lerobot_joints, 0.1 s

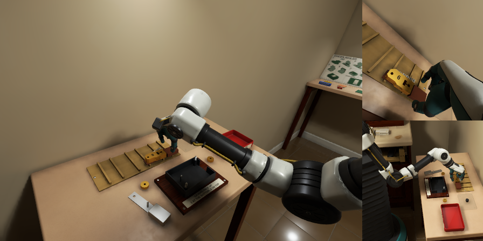R joints 16 21 92 -2 -76 25, 512 -424 929, -2 -12 -99, 89 -45 3, 27, tips 15 17 124, 15 76 125, 6 43 74, -10 40 67, -21 39 59. Torso joints 429. Base. Camera 286 60 1313, 31 -82 -47, -91 -40 9
{"j1.pos": 16.4, "j2.pos": 21.0, "j3.pos": 92.0, "j4.pos": -1.6, "j5.pos": -75.6, "j6.pos": 24.8, "grip.pos": 28, "thumb_x.pos": 14.9, "thumb_y.pos": 17.5, "thumb_z.pos": 124.5, "index_x.pos": 15.2, "index_y.pos": 75.9, "index_z.pos": 125.0, "middle_x.pos": 6.3, "middle_y.pos": 43.5, "middle_z.pos": 74.3, "ring_x.pos": -9.7, "ring_y.pos": 39.8, "ring_z.pos": 66.6, "little_x.pos": -21.5, "little_y.pos": 39.2, "little_z.pos": 59.1, "t1.pos": 428.6, "forward.pos": 0.0, "left.pos": 0.0, "turn_left.pos": 0.0}

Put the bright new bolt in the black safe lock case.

{"j1.pos": 16.1, "j2.pos": 21.1, "j3.pos": 92.3, "j4.pos": -1.5, "j5.pos": -75.6, "j6.pos": 24.8, "grip.pos": 28, "thumb_x.pos": 14.9, "thumb_y.pos": 17.6, "thumb_z.pos": 124.5, "index_x.pos": 15.4, "index_y.pos": 76.7, "index_z.pos": 125.8, "middle_x.pos": 6.3, "middle_y.pos": 43.5, "middle_z.pos": 74.4, "ring_x.pos": -9.8, "ring_y.pos": 39.9, "ring_z.pos": 66.4, "little_x.pos": -21.4, "little_y.pos": 39.5, "little_z.pos": 58.9, "t1.pos": 428.6, "forward.pos": 0.1, "left.pos": 0.1, "turn_left.pos": 0.0}
